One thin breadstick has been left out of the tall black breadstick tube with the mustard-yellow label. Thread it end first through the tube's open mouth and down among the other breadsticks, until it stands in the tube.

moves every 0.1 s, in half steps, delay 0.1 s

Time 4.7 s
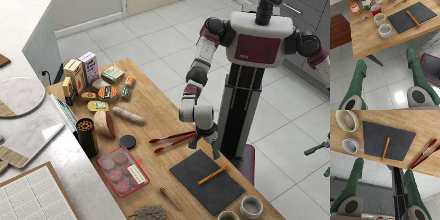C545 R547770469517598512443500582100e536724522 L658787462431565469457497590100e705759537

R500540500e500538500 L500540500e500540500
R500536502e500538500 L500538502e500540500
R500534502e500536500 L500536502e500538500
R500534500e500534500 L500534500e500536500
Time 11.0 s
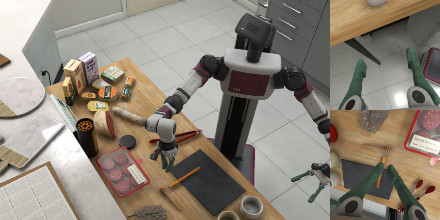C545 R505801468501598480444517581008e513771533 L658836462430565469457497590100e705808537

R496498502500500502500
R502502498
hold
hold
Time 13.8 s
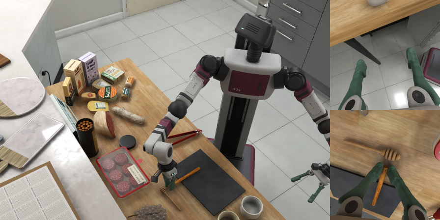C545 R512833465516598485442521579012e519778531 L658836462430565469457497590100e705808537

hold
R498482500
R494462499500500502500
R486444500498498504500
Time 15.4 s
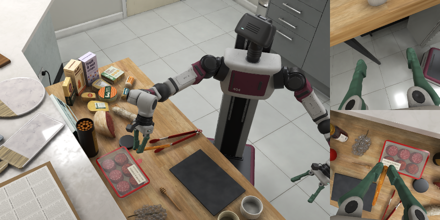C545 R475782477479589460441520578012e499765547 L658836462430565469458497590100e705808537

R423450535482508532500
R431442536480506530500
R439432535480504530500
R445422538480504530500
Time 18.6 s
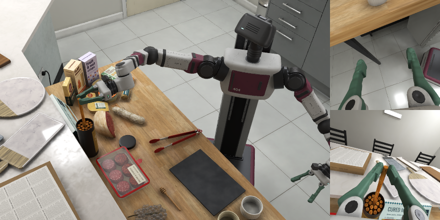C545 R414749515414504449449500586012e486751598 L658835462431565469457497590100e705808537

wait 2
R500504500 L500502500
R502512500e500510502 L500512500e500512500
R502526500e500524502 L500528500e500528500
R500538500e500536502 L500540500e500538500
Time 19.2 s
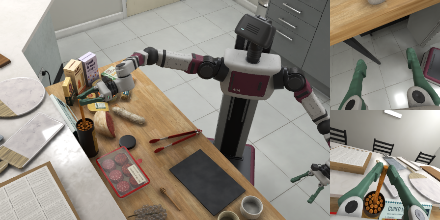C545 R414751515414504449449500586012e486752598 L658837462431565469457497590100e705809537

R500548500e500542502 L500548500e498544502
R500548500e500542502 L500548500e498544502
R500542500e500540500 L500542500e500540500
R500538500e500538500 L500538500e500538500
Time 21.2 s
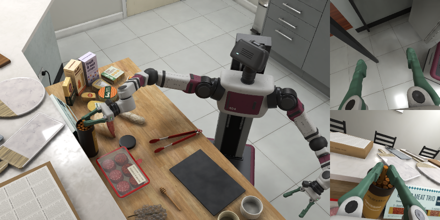C545 R414783515414504449449500586012e486784598 L658869462431565469457497590100e705842537

hold
hold
hold
hold
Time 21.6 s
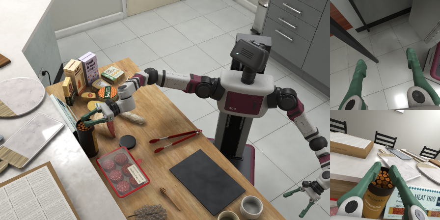C545 R414783515414504449449500586023e486784598 L658869462430565469457497590100e705842537

hold
R504490500
R508478499500500500513
R517462496
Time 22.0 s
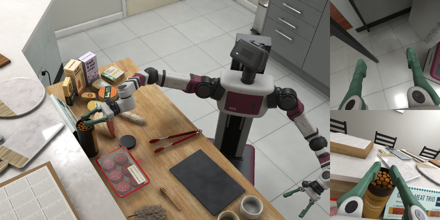C545 R414781515414504449449500586023e486783598 L658869462431565469457497590100e705842537

R527448495502500498538
R543440493505502493500
R560438489508502485500
R566442486510500483500
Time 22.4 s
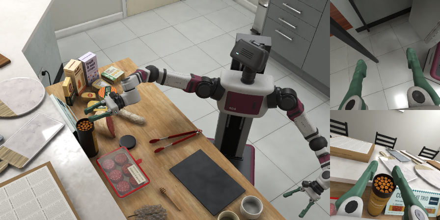C545 R422770514414509450449500586042e487779598 L658869462431565469457497590100e705842537

R566452486510500483500 L500500500
R558462489508500485500
R548472490505500491500
R531484494503500494500
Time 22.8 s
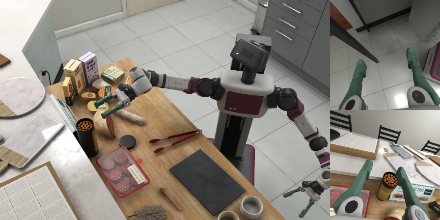C545 R436760511416523450449500586061e486780589 L658869462431565469457497590100e705842537

R512494497
hold
hold
hold
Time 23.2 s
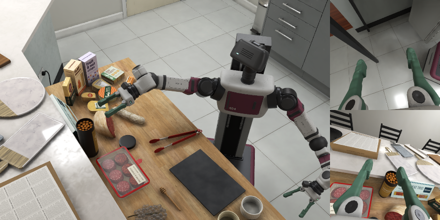C545 R438758510417525450449500586061e486781586 L658869462431565469457497590100e705842537

hold
R500500500
hold
hold
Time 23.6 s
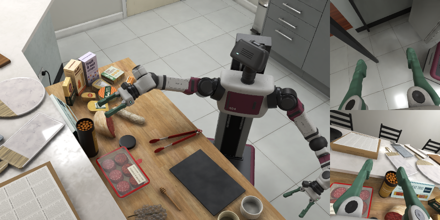C545 R438759510417525450449500586061e486781586 L658869462430565469457497590100e705842537

hold
hold
hold
hold
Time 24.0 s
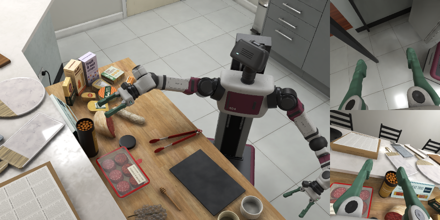C545 R438759510417525450449500586061e486781586 L658869462430565469457497590100e705842537

done
